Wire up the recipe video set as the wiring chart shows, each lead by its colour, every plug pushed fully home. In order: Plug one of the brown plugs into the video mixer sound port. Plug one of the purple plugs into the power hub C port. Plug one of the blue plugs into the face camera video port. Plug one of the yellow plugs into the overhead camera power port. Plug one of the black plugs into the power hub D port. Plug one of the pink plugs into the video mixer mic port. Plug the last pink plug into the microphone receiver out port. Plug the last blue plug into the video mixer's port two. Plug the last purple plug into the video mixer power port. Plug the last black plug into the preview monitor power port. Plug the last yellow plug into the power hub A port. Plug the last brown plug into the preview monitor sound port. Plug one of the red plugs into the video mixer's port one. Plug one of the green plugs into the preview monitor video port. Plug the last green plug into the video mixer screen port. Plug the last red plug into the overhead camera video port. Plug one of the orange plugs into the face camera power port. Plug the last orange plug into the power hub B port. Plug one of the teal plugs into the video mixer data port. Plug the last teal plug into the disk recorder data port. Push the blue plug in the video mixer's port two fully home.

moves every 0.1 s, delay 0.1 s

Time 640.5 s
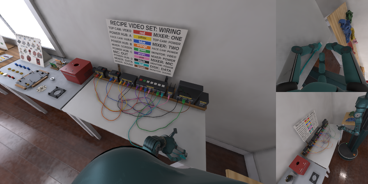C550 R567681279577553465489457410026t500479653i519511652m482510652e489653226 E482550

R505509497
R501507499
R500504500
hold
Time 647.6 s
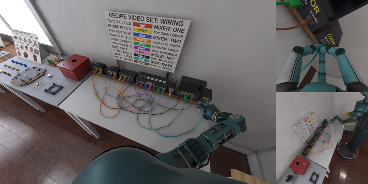C550 R619656350532550580590457492008t500484651i502501647m485508651e557624273 E482550

Rm507494496
Rm507494496
Rm507494496
Rm507494496
R500501502499500500500m507494496
R501501504498500501500m507494496
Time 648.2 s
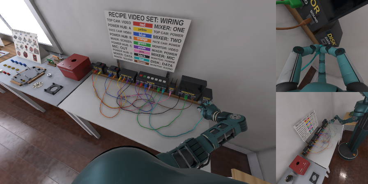C550 R619656350532550581590457492008t500484651i502501647m485508651e557625273 E482550

R501500506498500501500m507494496
R501501506498500501500m507494496
R501501506498500501500m507494496
R501500505m507494496
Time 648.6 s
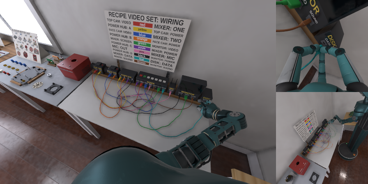C550 R619657352531553579590458493008t500484651i502501647m485508651e558622275 E482550

R501500504m507494496
R501500503m507494496
R501499504m507494496
R501500505m507494496
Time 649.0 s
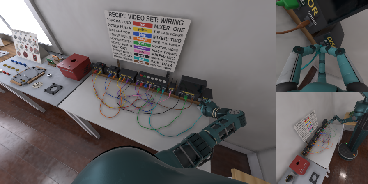C550 R620657354531554578590458493008t500484651i502501647m485508651e560620277 E482550

R502500505i499499499m508494496
R501500505t500508496i497498498m510493495
R501500506t500510496i495497497m512491494
R501500506t500511495i494497496m514490492
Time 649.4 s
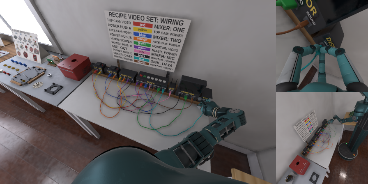C550 R620657356531554578591458493007t500484651i501501646m485508651e560619278 E482550

R501500507t500513494i494497496m516489491
R501501507t500515493i494496496m518488489
R501501507m518488489
R501501508i494497496m518488489
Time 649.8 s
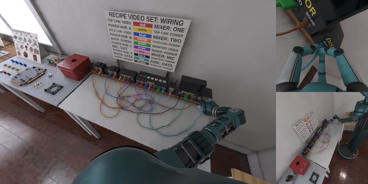C550 R620657356531554578591458493006t500484651i498499645m486508651e561618279 E482550

R502501509m518488489
R502501509
R502501510
R502502510m518488489
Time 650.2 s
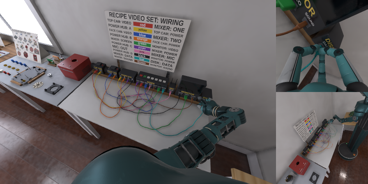C550 R621656357531554578591458493006t500484651i498499645m486508651e562617280 E482550

R502502510m518488490
R502501509m518488490
Rm518488489
Rm518488489
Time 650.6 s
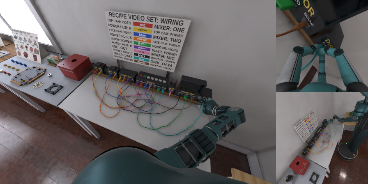C550 R621657358531554578591458494006t500484651i498499644m486508651e562616280 E482550

Rm518488489
Rm518488489
Rm518488489
R501501507m518488489
R500501502m518488489
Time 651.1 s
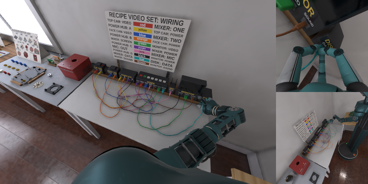C550 R621657358531555578591458494007t500484651i498499644m486508651e562616280 E482550

R499501499t500507496i497499498m509494495
Rt500500499i500500499m501500500
Rt500499500i501500500m499500500
R499500500t500499500i501501500m499501500
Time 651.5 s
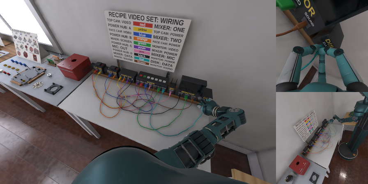C550 R621657356531554578590458493007t500483651i498499645m485509651e561617278 E482550

Rt500499500i502501501m499501500
Rt500499500
Ri501501500
R499500499m500500499
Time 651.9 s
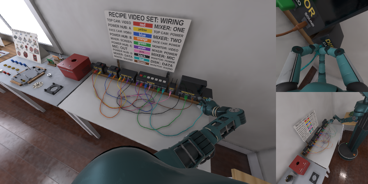C550 R621657357531554578590458493009t500482651i499500645m483510651e561617278 E482550

R499498498t500501500
R498496496
R497492493
R496488491
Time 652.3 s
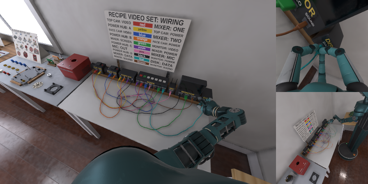C550 R620656356531554579590458493009t500482651i500500645m483510651e560619278 E482550

R496483489i505503502m500500501
R495478487t500499501i512507505
R495482489t500498501i514508506
R497491495t500498501i511507505m500500501
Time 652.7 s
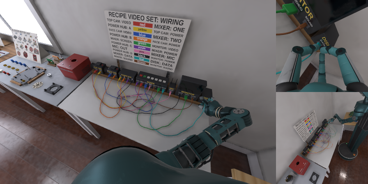C550 R618649351531554578590458493012t500482651i505503647m483510651e559622275 E482550

Ri507504504
Ri504502502
Rt500499500
R500500500i502501500
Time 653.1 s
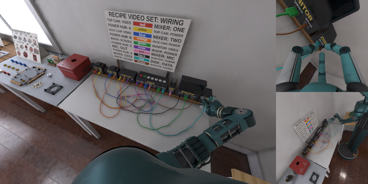C550 R618647350531554578591458493022t500480652i516509652m483510652e558623274 E482550

hold
R500496500e500496500
R500488500e500489500
R500480500e500482500
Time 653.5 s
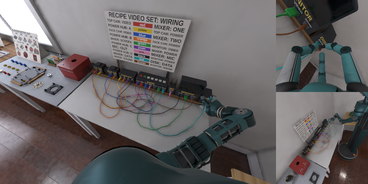C550 R618647350531554578590458493024t500480652i518510652m483510652e558624274 E482550

R500474500e500478500
R500473500e501478500
R500479500e500480500
R500482500e499481500
